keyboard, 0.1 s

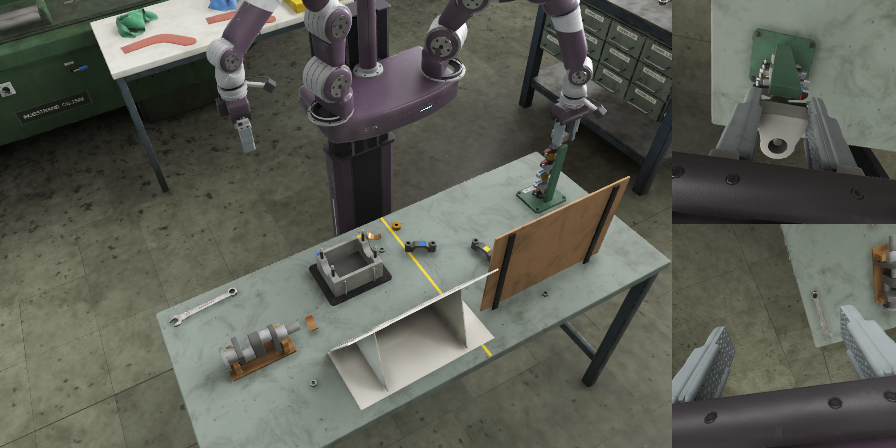R -296 862 1122, 0 100 0, 33 0 -94, 94. L 605 1094 1318, 2 100 -4, -89 0 -46, 39. Base. Camera 1364, -5 73 68, 100 7 0

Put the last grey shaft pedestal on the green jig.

L> d1 f1 x39
